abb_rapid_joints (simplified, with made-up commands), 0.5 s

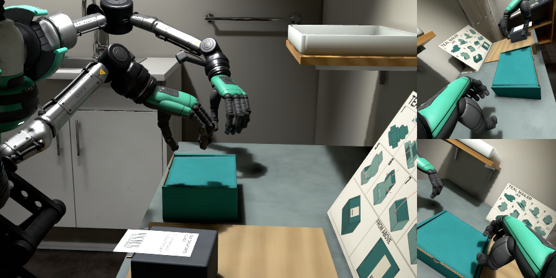R joints 54 51 -41 133 39 -80 59, 496 -106 960, 18 21 -96, 97 9 21, 40, tips 15 19 125, 21 73 125, 4 75 125, -13 75 122, -27 81 110. L joints 125 53 -128 92 -37 40 137, 559 166 923, -7 -19 -98, -57 81 -12, 50, tips 15 -14 124, 21 -79 125, 4 -80 125, -12 -80 122, -27 -82 109. Torso joints 205. Base. Camera 583 -1133 1245, -4 96 -26, 100 5 1
T_ROB_R: MoveAbsJ [54.1,51.0,-41.5,132.6,39.1,-79.5,58.9], v10, fine, tool0;
T_ROB_R: g_MoveTo 40.4;
T_ROB_R: Set_thumb [14.9,19.0,124.6];
T_ROB_R: Set_index [20.6,73.4,125.4];
T_ROB_R: Set_middle [4.2,75.4,125.4];
T_ROB_R: Set_ring [-12.5,75.1,121.8];
T_ROB_R: Set_little [-27.5,80.8,109.6];
T_ROB_L: MoveAbsJ [125.4,52.9,-127.9,92.4,-37.4,39.8,137.5], v10, fine, tool0;
T_ROB_L: g_MoveTo 49.8;
T_ROB_L: Set_thumb [14.8,-14.5,123.9];
T_ROB_L: Set_index [21.1,-78.9,125.3];
T_ROB_L: Set_middle [4.4,-79.7,125.1];
T_ROB_L: Set_ring [-12.2,-79.8,121.6];
T_ROB_L: Set_little [-27.3,-82.4,108.9];
Set_torso [205.4];
Set_base [0.0,0.0,0.0];

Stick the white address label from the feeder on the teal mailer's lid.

T_ROB_R: MoveAbsJ [26.8,92.3,-25.1,134.5,36.0,-28.5,76.7], v400, fine, tool0;
T_ROB_R: g_MoveTo 37.9;
T_ROB_R: Set_thumb [14.9,20.5,124.6];
T_ROB_R: Set_index [20.6,72.9,125.3];
T_ROB_R: Set_middle [4.2,73.6,124.9];
T_ROB_R: Set_ring [-12.6,74.6,121.7];
T_ROB_R: Set_little [-27.5,75.7,109.6];
T_ROB_L: MoveAbsJ [132.9,48.7,-127.1,97.3,-53.2,52.8,142.8], v100, fine, tool0;
T_ROB_L: g_MoveTo 49.7;
T_ROB_L: Set_thumb [15.0,-14.1,123.9];
T_ROB_L: Set_index [21.1,-79.0,125.3];
T_ROB_L: Set_middle [4.3,-80.5,125.1];
T_ROB_L: Set_ring [-12.2,-79.7,121.6];
T_ROB_L: Set_little [-27.5,-82.8,108.9];
Set_base [0.0,0.1,0.0];
